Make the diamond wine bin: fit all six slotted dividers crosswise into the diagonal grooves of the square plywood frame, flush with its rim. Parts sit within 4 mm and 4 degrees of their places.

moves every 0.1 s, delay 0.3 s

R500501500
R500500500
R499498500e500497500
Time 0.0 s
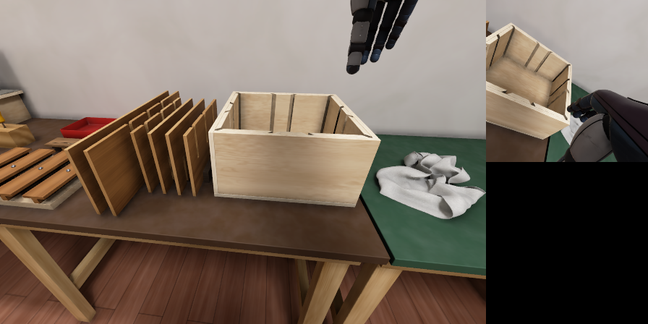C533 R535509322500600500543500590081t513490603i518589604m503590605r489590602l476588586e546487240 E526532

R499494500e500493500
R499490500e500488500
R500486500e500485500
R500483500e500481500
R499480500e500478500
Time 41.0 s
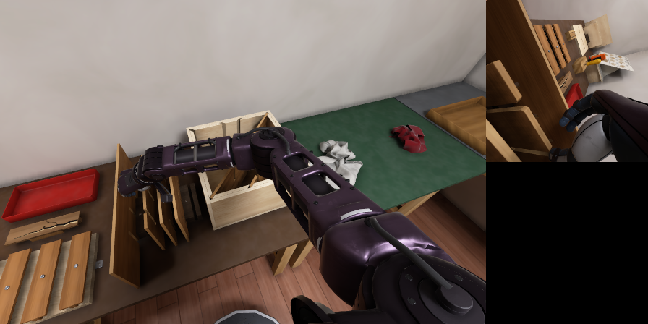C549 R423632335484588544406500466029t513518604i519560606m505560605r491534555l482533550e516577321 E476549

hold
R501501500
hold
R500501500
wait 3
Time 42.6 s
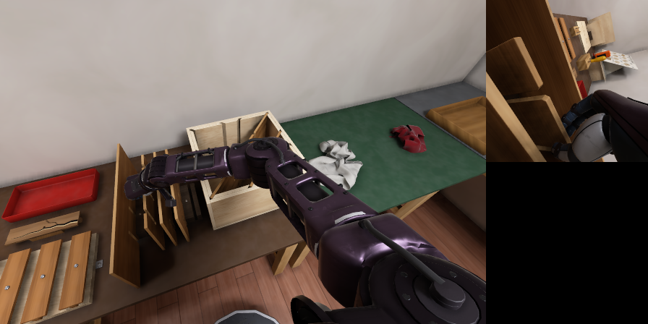C549 R422642337483587546406500466012t513526604i520550606m505552606r491534555l482533550e513582319 E476549

R500501499502500500500t500501500i500497499
R500501499502500500500t501515495i498491497m500494497r500500499l500500499
R500501499502500501500t503529486i496486493m499489493r500500497l500500498
Rt505538479i495481490m498485490
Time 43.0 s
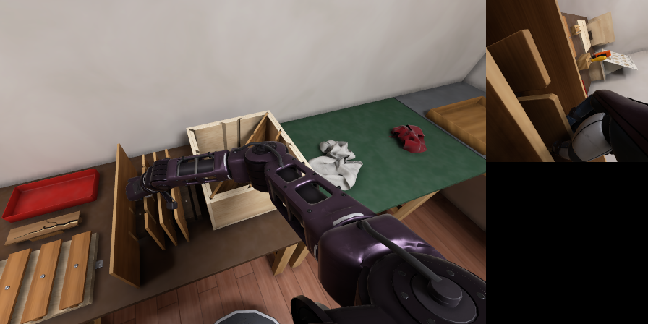C549 R422643338482586548406500466006t513527605i520545606m505546606r491534555l482533550e513584318 E476549

Rt505536479i496480489l501500498
Ri498479490m498484490r500500498l501501498
Rr500500498
Rr500500498l500500498
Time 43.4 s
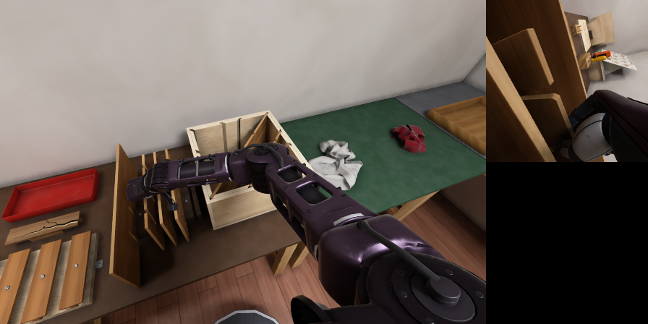C549 R422644338482585549406500466003t513529604i517545606m506545605r491534553l482533548e514585318 E476549

Rl501498499
hold
hold
hold
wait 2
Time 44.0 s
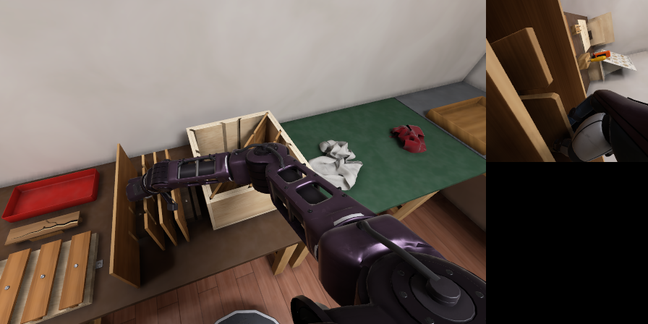C549 R422643338482585549406499466003t513529604i520545606m505545605r492534551l483532546e514585318 E476549

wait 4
R500490499501500500500
R500478499
R500463499502500500500
R500456499502500500500e506475511
R500448499503500501500e506470512
R500444499
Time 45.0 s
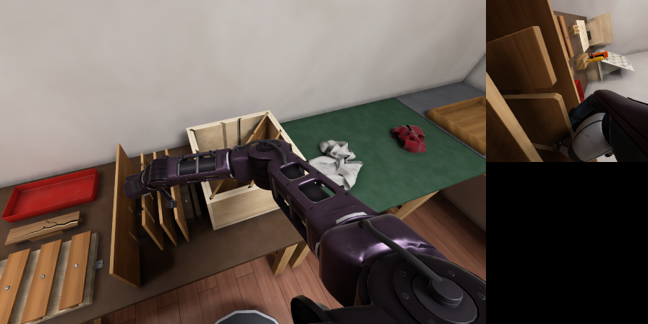C549 R422638337481585550406500466003t514529604i520544606m505545605r492534551l483532546e515583319 E476549

R499442498502500501500
R500442499502500501500
R500442499503501501500
R503444502503502501500
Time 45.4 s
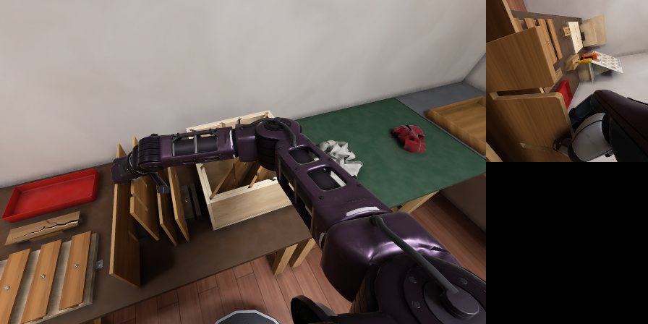C549 R422618337481583552406500466003t514530604i521544606m505545605r492534551l483532546e517573323 E476549

R513451511503506501500
R524462521502510501500e519477505
R533479531501513500500e526483505
R538492536500515500500
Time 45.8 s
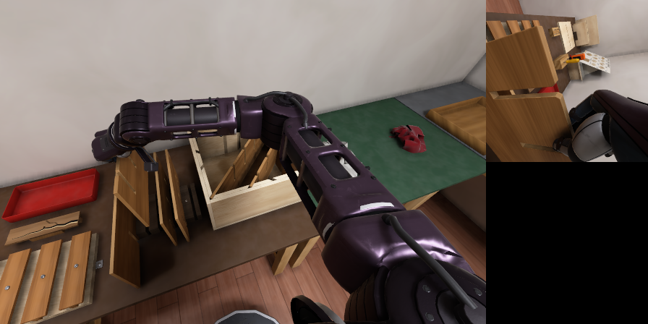C549 R423595338480581556405499467003t514530604i521544606m505545605r492534551l483532546e519561326 E476549

R540501538500517500500
R540503538500517500500
R540505538501517500500
R541505539501517499500
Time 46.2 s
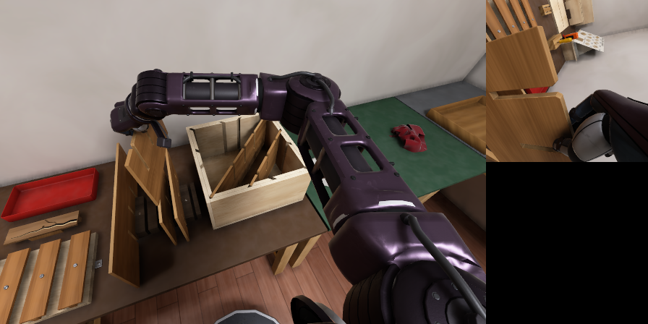C549 R436586351490580559401499485002t514530604i521544606m505545605r492534551l483532546e528553327 E476549

R542504539500518499500
R541504539500517500500
R540504538501517500500e518498498
R538504536501516500500
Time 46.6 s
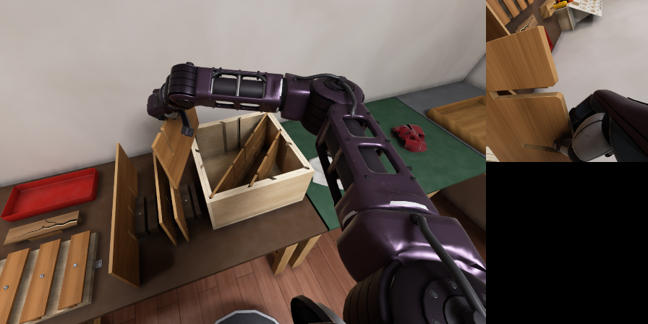C549 R452588367504580560400499508002t514530604i521544606m505545605r492534551l483532546e538555328 E476549

R534503532501515500500
R529503527500513500500
R522502521500509499500
R515501515501507499500
